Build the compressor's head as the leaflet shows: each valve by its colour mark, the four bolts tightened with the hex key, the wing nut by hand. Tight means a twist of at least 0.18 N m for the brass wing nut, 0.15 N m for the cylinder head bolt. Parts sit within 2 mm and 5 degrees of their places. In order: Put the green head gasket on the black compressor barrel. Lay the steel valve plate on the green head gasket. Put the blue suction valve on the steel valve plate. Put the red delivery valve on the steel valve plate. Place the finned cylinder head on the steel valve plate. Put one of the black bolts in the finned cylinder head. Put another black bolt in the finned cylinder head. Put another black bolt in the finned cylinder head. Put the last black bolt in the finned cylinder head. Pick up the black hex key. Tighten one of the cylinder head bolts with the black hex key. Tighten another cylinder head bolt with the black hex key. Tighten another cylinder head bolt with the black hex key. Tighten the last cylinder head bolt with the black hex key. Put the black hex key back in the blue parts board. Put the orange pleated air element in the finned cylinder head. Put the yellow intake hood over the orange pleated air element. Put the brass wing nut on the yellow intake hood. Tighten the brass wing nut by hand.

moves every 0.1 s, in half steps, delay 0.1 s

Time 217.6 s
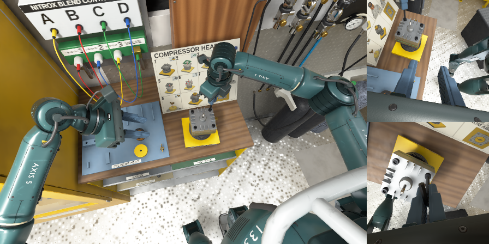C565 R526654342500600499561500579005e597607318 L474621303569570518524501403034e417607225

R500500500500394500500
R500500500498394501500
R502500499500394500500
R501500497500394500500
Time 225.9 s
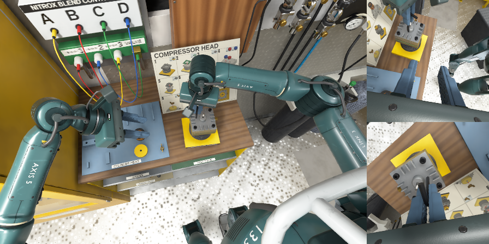C565 R512651330500600502401500511005e585604316 L474621303569570518524501403034e417607226

R492500478500412500500
R496502484500412500500
R497504493499418498500
R499506496499438498500
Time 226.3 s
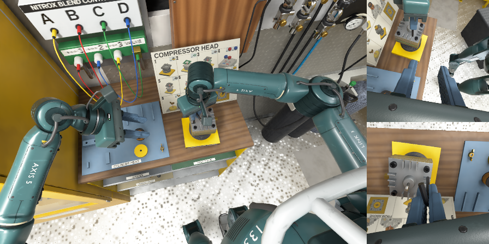C565 R510651325499600501416500446005e585604316 L474621303569570518524501403034e417607226

R499506496500462500500
R499504498500484500500
R500500500500496500500
hold
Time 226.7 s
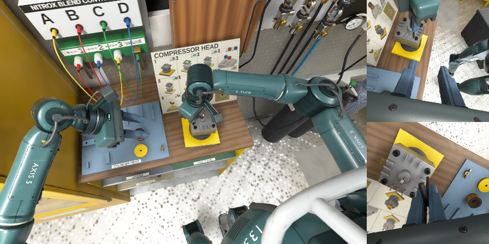C565 R510652324499600501437500422005e584605316 L474621303569570518524501403034e417607226

hold
R502500499
R507502495
R508502493
R507502491500502500500
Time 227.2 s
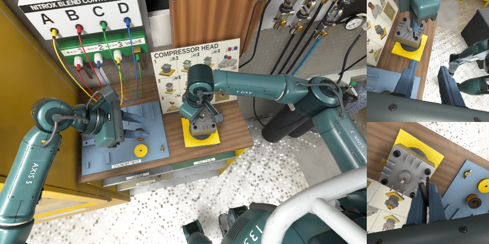C565 R510652324499600501437500422005e585605316 L474621303569570518524501403034e417607226

R507502491
R505502496
R502504499
R500508500
